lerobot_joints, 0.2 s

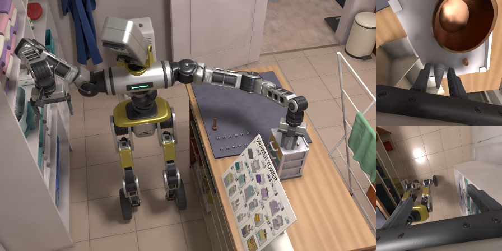R joints 2 137 25 93 -40 106 -159, 322 -336 458, 0 0 -100, 0 -100 0, 110. L joints 73 70 -48 56 79 -99 134, 456 587 209, 18 -10 -98, 48 88 0, 34. Torso joints 459. Base. Camera 1493 -46 1547, -67 13 -73, 19 98 -1
{"right_j1.pos": 1.5, "right_j2.pos": 136.5, "right_j3.pos": 24.6, "right_j4.pos": 93.4, "right_j5.pos": -39.6, "right_j6.pos": 105.5, "right_j7.pos": -159.3, "right_grip.pos": 100, "left_j1.pos": 73.1, "left_j2.pos": 70.1, "left_j3.pos": -48.1, "left_j4.pos": 55.9, "left_j5.pos": 79.0, "left_j6.pos": -99.5, "left_j7.pos": 133.7, "left_grip.pos": 31, "t1.pos": 458.6, "forward.pos": 0.0, "left.pos": 0.0, "turn_left.pos": 0.0}

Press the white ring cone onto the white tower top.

{"right_j1.pos": 1.6, "right_j2.pos": 136.5, "right_j3.pos": 24.6, "right_j4.pos": 93.4, "right_j5.pos": -39.6, "right_j6.pos": 105.5, "right_j7.pos": -159.3, "right_grip.pos": 100, "left_j1.pos": 73.2, "left_j2.pos": 70.1, "left_j3.pos": -48.2, "left_j4.pos": 55.9, "left_j5.pos": 78.9, "left_j6.pos": -99.6, "left_j7.pos": 133.7, "left_grip.pos": 31, "t1.pos": 458.6, "forward.pos": -0.1, "left.pos": 0.0, "turn_left.pos": 0.0}
